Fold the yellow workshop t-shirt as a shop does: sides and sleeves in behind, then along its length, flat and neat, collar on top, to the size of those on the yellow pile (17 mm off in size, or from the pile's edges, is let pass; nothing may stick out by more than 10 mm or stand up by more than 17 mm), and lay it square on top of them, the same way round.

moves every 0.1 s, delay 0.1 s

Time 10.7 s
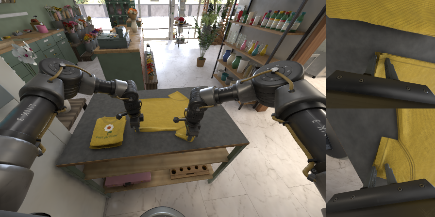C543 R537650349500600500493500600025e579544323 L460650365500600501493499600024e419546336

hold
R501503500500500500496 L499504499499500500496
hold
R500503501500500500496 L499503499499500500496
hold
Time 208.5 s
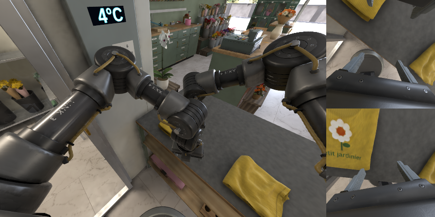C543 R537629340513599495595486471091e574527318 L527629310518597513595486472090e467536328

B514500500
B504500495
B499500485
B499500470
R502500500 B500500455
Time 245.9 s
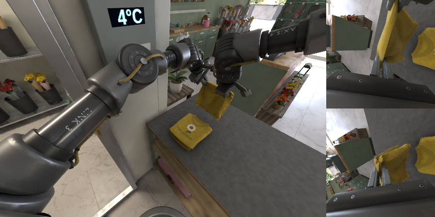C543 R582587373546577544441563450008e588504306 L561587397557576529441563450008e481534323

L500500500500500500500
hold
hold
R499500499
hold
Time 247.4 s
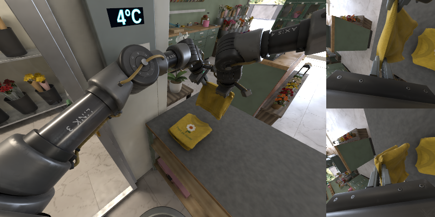C543 R582587373546577544441563450008e588503306 L561587397557577529441563450008e481534323

R499507501 L499507501
R498514503500499500500 L498514502500499500500
R497519504499498500500 L497519503499499500500
R498518505 L497518504499499500500
R498516503 L497517502499499500500
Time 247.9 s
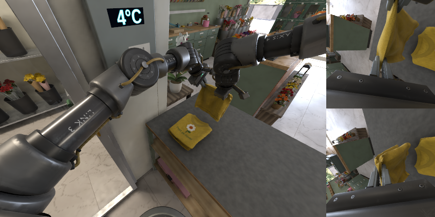C543 R581591374545578544441563449008e588506308 L561591398557577530441563449008e481536324

R498515501500499500500 L497515501
R498514500500498501500 L497514500500498501500
R498514501 L497514500
R498513501499498501500 L497513499499499501500
R499512500 L497512499499499500500
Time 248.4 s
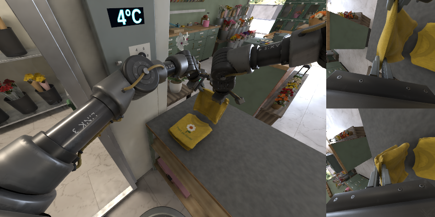C543 R581599375543578545442562448008e588511311 L560599399556577530442562448008e481541324

R498510499499499500500 L496510498499499500500
R497510497499500500500 L496510497499499501500
R496509496499500501500 L495509497
R495508495499500501500e498501501 L496509495499500501500
R495507495499500501500e497500501 L495507495498500501500
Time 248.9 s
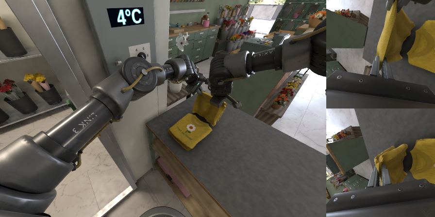C543 R579604374542579544442561446008e588515312 L558604398554579529442561446008e479542325

R493505494498499501500 L494505494
R493504493498499502500 L493503494498500502500e494499503
R492503492497500503500 L492502493498500503500
R492502492497500503500 L492502492497500503500
R491501491497500502500 L490501491497500503500
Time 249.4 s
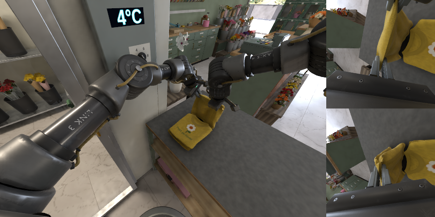C543 R576607371540582542440557444008e588515313 L555607395552581527440557445008e476541327

R489501490498500502500 L489501490
R488501489498500503500 L488500489498500502500
R487500488497500503500 L487501488497500503500
R487500488497500503500 L487500487497500503500
R486500487497500503500 L486500487497500503500
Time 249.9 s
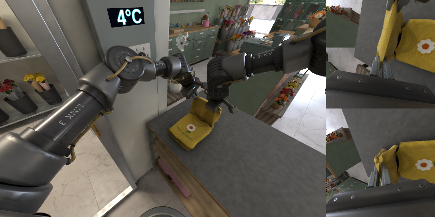C543 R571608367536585538437552442008e587514312 L550608390549584524437553442008e471536328

R486501487 L485501487
R490500491498499501500 L490500491498500502500
hold
hold
L501500500
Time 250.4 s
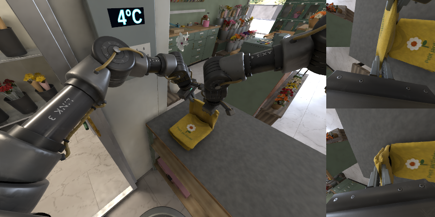C543 R566608362534587535436549440008e586513312 L545608385546586521436549441008e466531329

L500500500
hold
hold
R499499500 L498500500
R499500500
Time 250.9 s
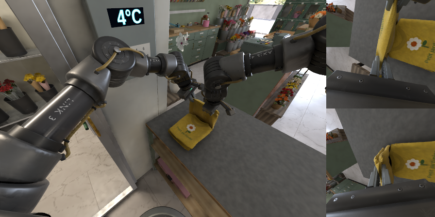C543 R566608362533587535436549440008e586514312 L544608385546586521435548441008e466531329

hold
hold
hold
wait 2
R496500496498500502500 L496500496498499502500
R492501493497500504500 L493501493496499504500
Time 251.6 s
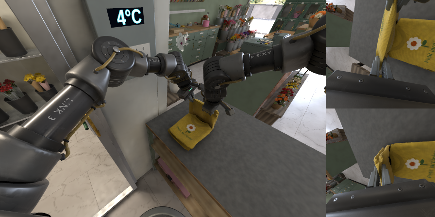C543 R566608362533587535436549440008e586514313 L544608385546586521435548441008e465531329

R491502491496500505500 L491502491495500505500
R491503491495500506500 L491502491495500505500
R491503491494500506500 L490503491495500505500
R490504491495500506500e503500499 L490504491495500506500
R490504491495500505500 L490505491495500506500
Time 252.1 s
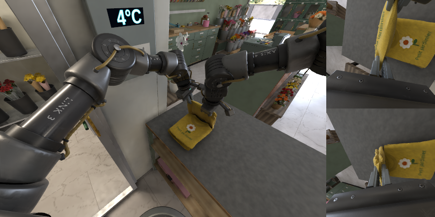C543 R562609358526592529432539438008e588514312 L540609382539591514433539437008e466530329

R490504491495500505500 L490504491495500506500
R491505491495500506500 L490505491495500505500
R491506491495500506500 L491506491495500505500
R491506491495500505500 L491506491495500505500
R490506491495500504500 L491506491496500505500
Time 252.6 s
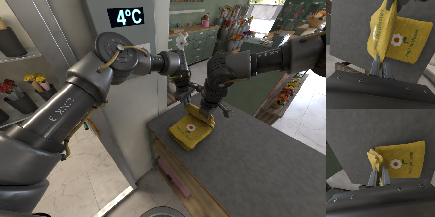C543 R557612354518596522429528435008e590515312 L535612377531595507429528435008e468529328

R490507491496500504500 L489507491496500505500
R490508491496500505500 L489508490496500505500
R490509491496499505500 L490509491496500504500
R490510490496499505500 L491509491496500504500
R490510490496500504500 L490510491496500504500
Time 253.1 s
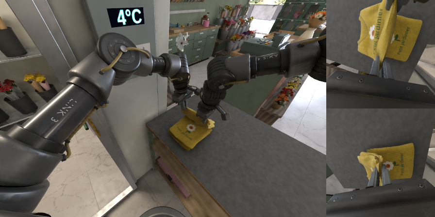C543 R552615350511598515428518433008e592518313 L531615373524597501428518433008e469529327

R490510490496500504500 L490511490496500505500
R490511491496500504500 L489512490496500505500
R491511491496500504500 L491511491496500504500
R494507494497500503500 L494507494
R497503497
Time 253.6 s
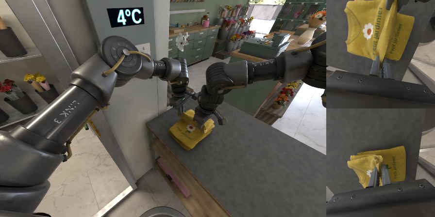C543 R548621345504600508427509433008e593523314 L526621369517598494427508433008e470531328

hold
hold
hold
hold
hold
R501500500 L501500500
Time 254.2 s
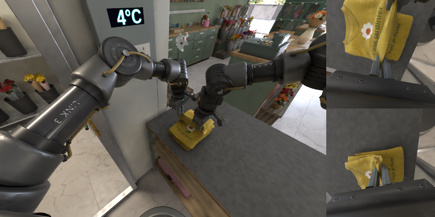C543 R547621345503600507427507432008e593524314 L525621368516598493427508433008e470531328

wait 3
R500500500
hold
hold
R497504497499500501500 L497504497499500502500
R494509494498500503500 L494509494497500503500
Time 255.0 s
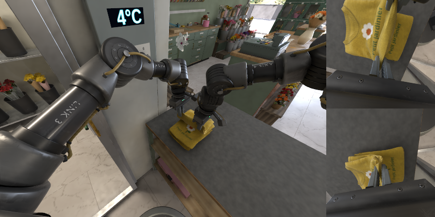C543 R547622345503600507427507432008e593524314 L526622368516598493427508433008e470531328

R492512493497500503500 L492512493497500503500e501510502
R492511493497500503500 L492511493497500503500e498510503
R492511493497500503500 L493511493497500503500
R493510493497500503500 L493510493497500503500
R494510493497500503500 L493510493497500503500
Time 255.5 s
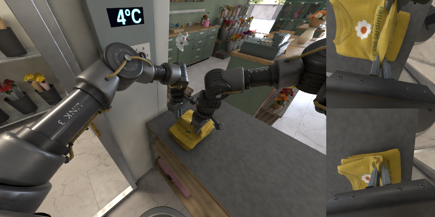C543 R544626342499600503427501432008e594528316 L522626365512599489426501432008e470535328

R494509494498500503500e501505501 L493510493497500503500
R493509494498500503500 L494510494498500503500
R494509494498500502500 L494509495498500502500
R494509494498500502500 L494508495499500502500
R494509495499500502500 L494508495499500502500
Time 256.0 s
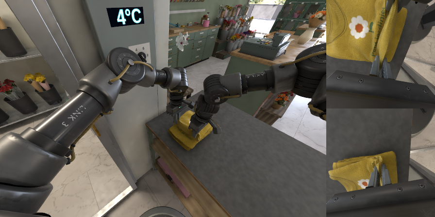C543 R541631339495600500426496432008e593531317 L519631362508599485426496433008e471537329

R494508495499500502500 L494508495499500502500
R495508495498500502500 L494508495498499502500
R495508495 L495508495
R496507496498500502500 L496508495498500501500
R497505497 L497506496
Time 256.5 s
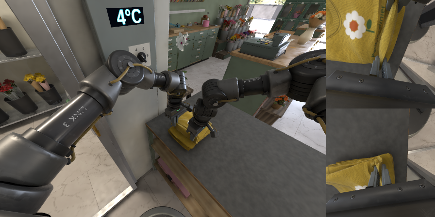C543 R538635337492600498426493433008e593535318 L517635360505599484427492432008e470539329

hold
hold
hold
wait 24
R499500499 L499501499499500502500
R499498499499500501500 L499498499
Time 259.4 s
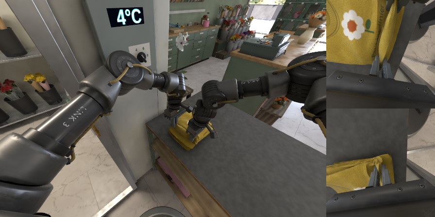C543 R538636336491600497427492433009e593536318 L516636360505598483427492432008e469539330

R499496499 L499497499
R499495499498500502500 L499496499498500501500
L499497499
hold
R500500500500500500500
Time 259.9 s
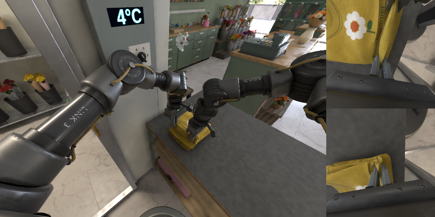C543 R538634336490599495427489433008e594535317 L516634359504598481427490433008e471539329

hold
hold
hold
hold
R498499498499500501531 L498500498499500501532
R496499496498500502500 L495499496498500502500
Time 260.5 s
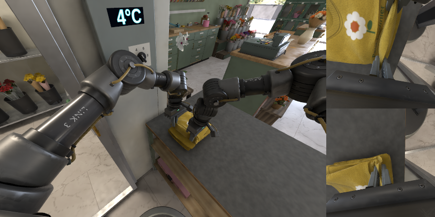C543 R538634336490599495427489433008e594535317 L516634359503598481427490433008e471539329

R494499495497500503500 L494499495498500503500
R495499495497500503500 L495499495498500503500
R496499496498500503500 L496499496498500503500
R497499497 L497498497498500502500
R498499498499500501500 L498499498
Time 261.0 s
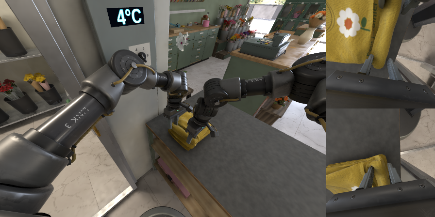C543 R535633334485599492427484433039e595536317 L514633357499597478428484433040e472538328

hold
R499500499 L499500499
hold
hold
hold
R501497501 L500497501
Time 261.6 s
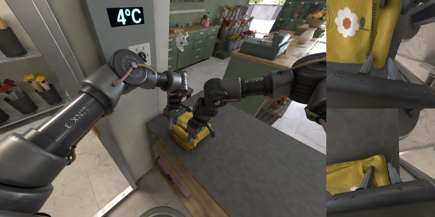C543 R535633333485598491427483433039e596536317 L513633357499597477428483433040e472538328

R501494501 L501494501
R501491501 L501491501
R501491501 L501491500
R500490501 L501490501
R500490500 L500491500
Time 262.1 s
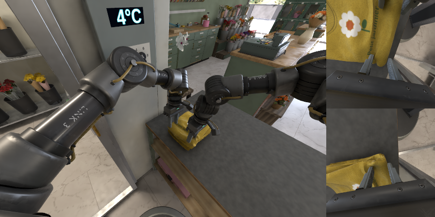C543 R535630334485598491427483433039e596534317 L514630357499597477428483433040e473536328

R499490499 L500490500
R499490498e499490498 L499489499
R498489498 L498488498
R497488497 L497489496
R496488496 L496489496
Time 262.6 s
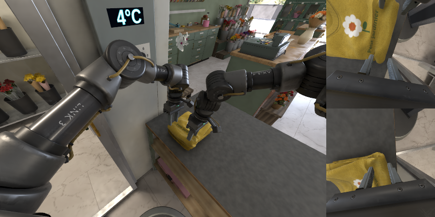C543 R535625334485598491427483433039e596530316 L513625357499597477428483433040e472532327

R496489496 L496488496
R498492497 L497492497
hold
hold
L500500501
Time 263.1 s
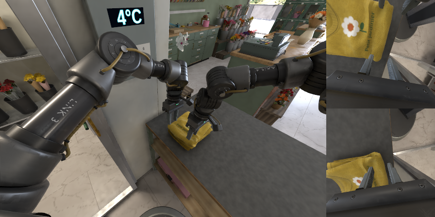C543 R534621332485598491427483433039e596528315 L512621355499597477428483433040e469528327

hold
R500503501499500501500 L500503501499501501500
R502508502499501502500 L502508502498502502500
R504513502498502502500 L503513503497502503500
R505515502498503503500 L503515504498502503500
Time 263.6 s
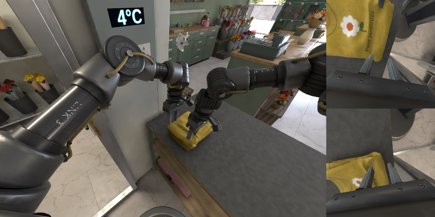C543 R534623333484598490427481434039e597529315 L513623356497597476427481434040e472530327

R503514502498502503500 L502514503498502503500
R501514501498501502500 L500513501
R499513500 L500513499499501501500
R499513499499500501500 L499513500
R499510500 L500511500499500501500
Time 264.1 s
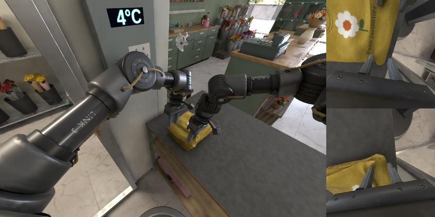C543 R535630333480597487426477437039e599535316 L513630357493596473426477437040e479537325

hold
hold
hold
hold
R500500500
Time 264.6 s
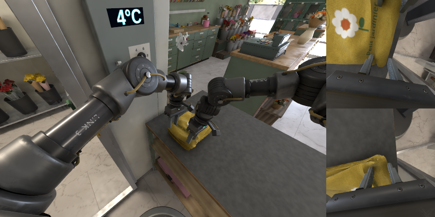C543 R535632333479597487427476437039e599538316 L513632357492596472426476437040e480540325

hold
hold
hold
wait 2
L500501500
R500501500
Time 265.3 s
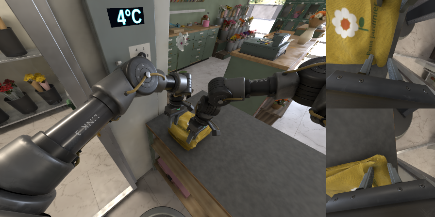C543 R535632333479597487427476437039e599538316 L513632357492596472426476437040e480540325

hold
R500501499 L500501500
R500501499
hold
R500501500 L500501500
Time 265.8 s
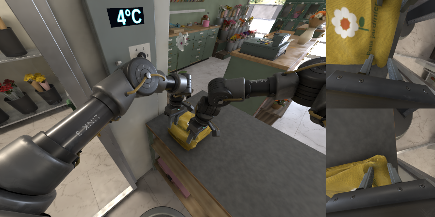C543 R535633333479597487427476437039e599538316 L513633357492596472426476437040e480541325

hold
hold
hold
R499501499 L499501499
R498502499 L498502498
R497502498 L498502497
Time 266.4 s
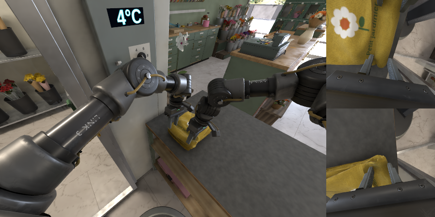C543 R535633333479597487427476437039e599538316 L513633357492596472426476437040e480541325

R496501497 L498501497
R496500496 L497500497
R495500495 L496500496
R495500495 L495500496
R494500495 L495500496
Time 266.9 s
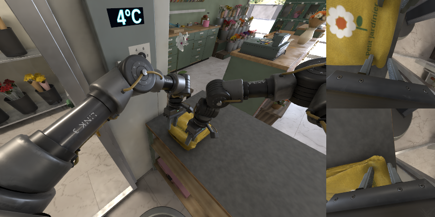C543 R533634331479597487427476437039e598539317 L512634355492596472426476437040e478540326

R493500494 L494499496
R493500494 L495500495
R495500495 L496499497
hold
hold
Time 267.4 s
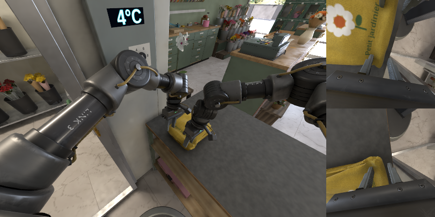C543 R530634329480597487427476437039e597539317 L509634354492596472426476437040e475538327

hold
hold
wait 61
R498500499 L498500498
R496500497499500501500 L497501497
R495500496 L496500496499499501500
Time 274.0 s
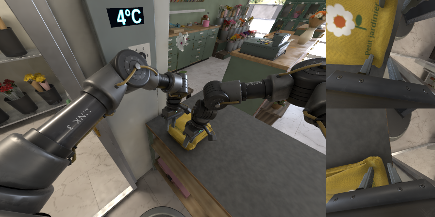C543 R530634329479597487427476437039e597539317 L509634353492596472426476437040e474537327

R495500496499500501500 L496500496
R495500496499500501500 L496500496499500502500
R495500496 L496500496
R495500496499500501500 L496500496499500501500
R496500496499500502500 L495500497499500501500
